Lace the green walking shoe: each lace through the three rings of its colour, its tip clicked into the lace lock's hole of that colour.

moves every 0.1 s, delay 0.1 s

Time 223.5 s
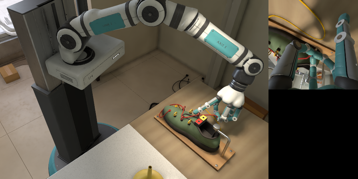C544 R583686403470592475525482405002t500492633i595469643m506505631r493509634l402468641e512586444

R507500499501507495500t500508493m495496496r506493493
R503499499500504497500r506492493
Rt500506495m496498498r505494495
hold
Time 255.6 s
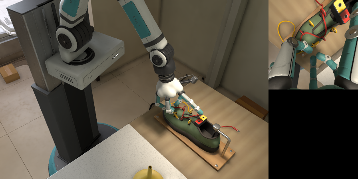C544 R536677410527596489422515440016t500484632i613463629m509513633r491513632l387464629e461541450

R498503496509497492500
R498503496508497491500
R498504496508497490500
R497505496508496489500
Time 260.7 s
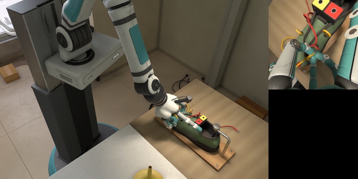C544 R541687405555583508425553462006t500490633i613463629m507509634r493509633l387464629e468548435

Rt500505495i494502505m496495494r503496495l505501504
Rt500509494m494493493r504494494l506502505
R498499500499501501500t500508495i494502505l506502505
R498498499499502502500t500506496i494502505l506502505
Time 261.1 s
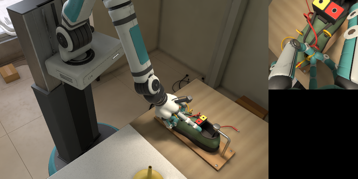C544 R541687405555583508425553462004t500490631i608465633m506508633r494508632l391465633e468548435

R498497498498503502500i494502505l506502505
R499496496496505503500i494502504r505494494l506502504
R499495495496505503500i494502504l506502504
R498495495498503502500i494502504l507502504
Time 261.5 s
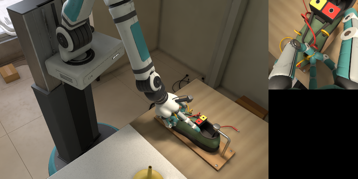C544 R541687404552586503421549464004t500490632i602467638m506508633r494508632l398467638e467547437

R496495495i493502504l507502504
R493494494
R492494496i495502502l505502503
R494495497t500506496i496502502r505495495l504501502
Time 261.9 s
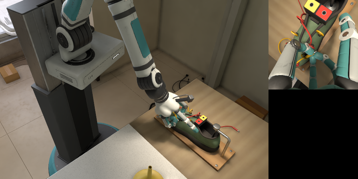C544 R540685401550587500419547465003t500490632i594469643m506507632r494507632l406469643e466546438

R496497498t500507495i496501502
Rt500506495m496495495r504496496l502501501
R498499500t500505496m497496496r503497497l502501501
hold
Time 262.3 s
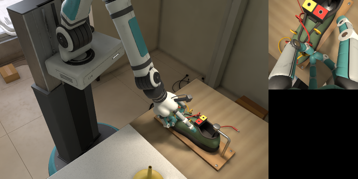C544 R539684401550587500419547465004t500489633i589471645m506507632r494507632l410470645e464545438

hold
hold
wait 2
R500495501498497502500
R502491502497494505500
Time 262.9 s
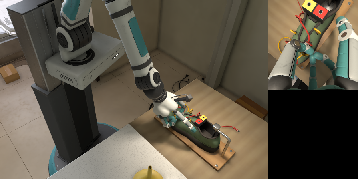C544 R539684401550587500419547465004t500489633i589471645m506507632r493507632l411471645e464545438

R505488503495492507500
R508488503494491508500
R511489504492490508500
R514491505491490509500r504497498
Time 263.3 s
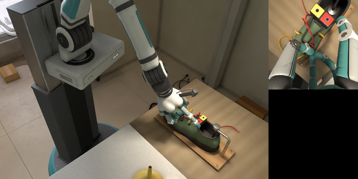C544 R541680402541591499419536453003t500490633i589471645m506507632r493506631l411471645e464544442

R517491504491490509500
R518492502491490509500r504498498
R518492497491491509500t500504497m495496496
R516491489493493507500
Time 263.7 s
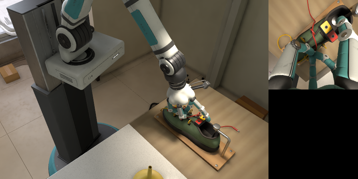C544 R548676403529595492424518438002t500491632i589471645m506506632r494505631l411471645e468545445

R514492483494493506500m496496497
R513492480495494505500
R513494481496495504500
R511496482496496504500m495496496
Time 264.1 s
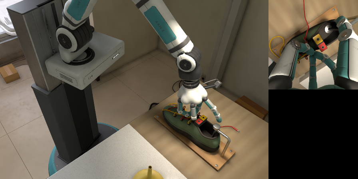C544 R555673397521597485430504429001t500491632i589471645m506506632r494505631l411471645e473547443

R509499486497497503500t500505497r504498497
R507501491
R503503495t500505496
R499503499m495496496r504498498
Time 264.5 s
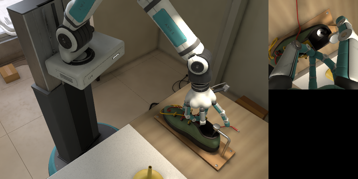C544 R560673390517597483433498426000t500493631i589471645m506505632r494505630l411471645e478551441

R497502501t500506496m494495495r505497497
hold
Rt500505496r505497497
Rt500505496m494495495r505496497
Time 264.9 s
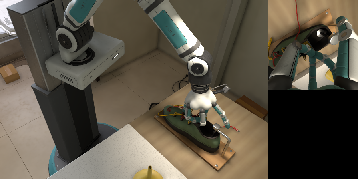C544 R560674390517597483433498426000t500494631i589471645m506505632r494504630l411471645e478551440

Ri499501501r505497497l502500500
Rt500502499i495502502m496498498r503499500l505501502
R498497500t500499499i499501500m498499498r502501500l499500500
R497495501t500495500i513496493m501503499r499505500l486496493
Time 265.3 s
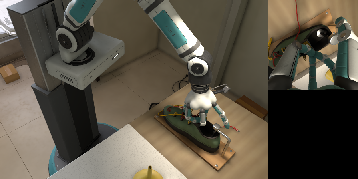C544 R560674390517597483433498426000t500493632i586472647m506505633r494505631l414472646e478551440

R493494505501499500500t500491501i519494489m503507500r497508501l484495491
R489494511501498501500t500492501i518494489m503507500r496508501l478493485
R485496515501497502500i514495489
R481499519502496502500i510497492r499503501
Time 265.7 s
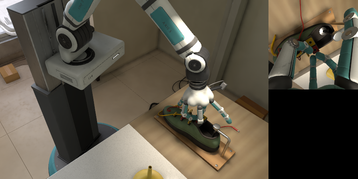C544 R557672394516597484435498424014t500485632i605466636m509512632r491512632l393465634e476549442

R480500520503495502500m500501500r500501501l497499497
R480501520503495502500
R483501516502496501500l497499497
R488500512502497501500
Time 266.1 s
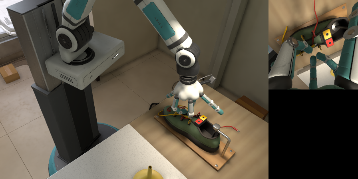C544 R549673403515598488440499420017t500484632i613463629m509513633r490513633l389464631e471546446

R493500507
hold
hold
hold
hold
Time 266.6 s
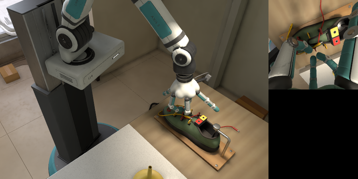C544 R547673405514598490442500419017t500484632i613463629m509513633r490513633l388464630e469545447

R498499499
hold
hold
R499498499499496501500
R499497499499490501500
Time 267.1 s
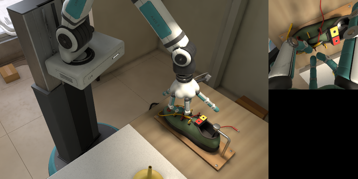C544 R546673405514598490442500418017t500484632i613463629m509513633r490513633l388464630e469545447

R499495499498482502500
R499494499497476503500
R500493499497472504500
R500493499497471505500
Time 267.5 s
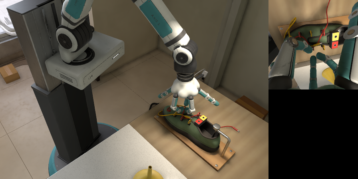C544 R547671405513599490469495405017t500484632i613463629m509513633r490513633l388464630e468544447

R500494498497471504500
R500495498497471504500
R500496499497471504500
R500497499497471504500
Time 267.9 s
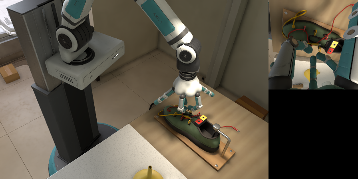C544 R547669404510599491513490401017t500484632i613463629m509513633r490513633l388464630e469544447

R500497499496470503500
R500497499496470503500
R500498499496471503500
R500499498497471503500
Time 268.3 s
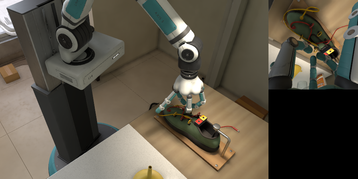C544 R548668404509599490556487418017t500484632i613463629m509513633r490513633l388464630e469545447

R500499498496470503500
R500499498496470503500
R499500499496470503500
R499501499496471503500
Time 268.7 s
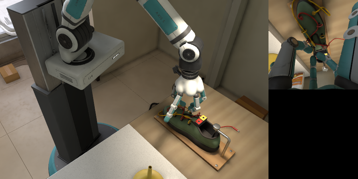C544 R548668403509599489586486452017t500484632i613463629m509513633r490513633l388464630e469545447

R500501499496471503500
R500501499495470503500
R500502499495470502500
R499503499496471502500
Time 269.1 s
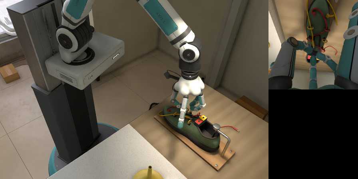C544 R549669403510599486599489496017t500484632i613464629m509513633r490513633l388464630e470545447

R499505499495471503500
R500506499495470502500
R500507499495470502500
R499508498495471502500
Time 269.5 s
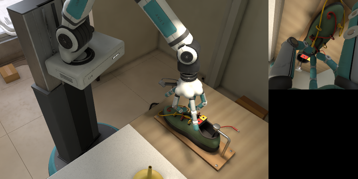C544 R550672402513598485591494540017t500484632i613464629m509513633r490513633l388464630e470545447

R499508499495472502500
R500507499495474501500
R499505499496480501500
R499503499498487501500
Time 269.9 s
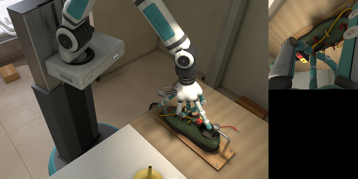C544 R550675402517597484568500573017t500484632i613464629m509513633r490513633l388464630e471546446

R499501499499493500500
hold
hold
hold
R498502500
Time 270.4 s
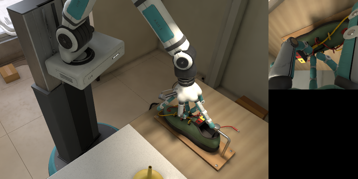C544 R550676402518597484561502579017t500484632i613464629m509513633r490513633l388464630e472546446

R498506500
R498508500
R499509499
R499508499
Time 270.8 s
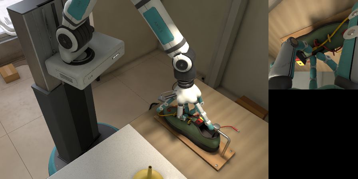C544 R550679402518597484561502579017t500484632i613464629m509513633r490513633l388464630e473547445

R500506499
R500504499
R499502499
hold
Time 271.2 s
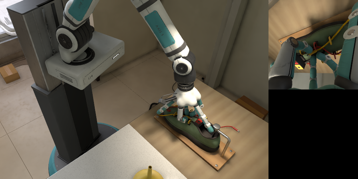C544 R550682402518597484561502579016t500484632i613464629m509513633r490513633l388464630e475548444

hold
hold
hold
Rt500503500m498497500r502497500l499500499
Rt500505500m497496500r503496500
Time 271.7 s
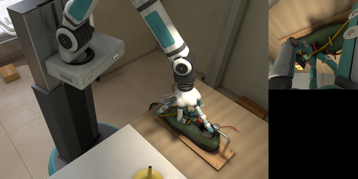C544 R550682401518597484561502579016t500484632i613464629m509513633r491513633l388464630e475548444

Rm497496500r503495500
Rt500505501m497496500r503495500
Rt500505500m497496499r503495499l498499498
Rt500500499m496495500r503497500
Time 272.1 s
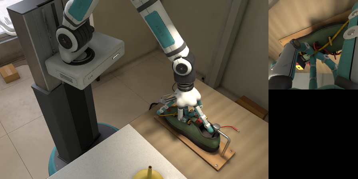C544 R550682401518597484561502579006t500489633i613464629m507509634r493509634l389464631e475548444

Rt500503497m497497497r503497496
Rt500505496i497501503m497496496r504495495l502500501
Ri496501504l503501503
Rt500506497i495502505m497496496l504501503
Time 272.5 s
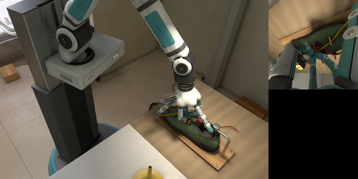C544 R550682402518597484561502579004t500490633i612464630m506508634r493508634l391464632e475548444

Ri495501504m496496496l503501502
R499497499t500506496i495501504m496495495r505494495l503501502
R499494499t500507495i496501503r505494494l501501501
R500491499500501500500i498501502l499500500
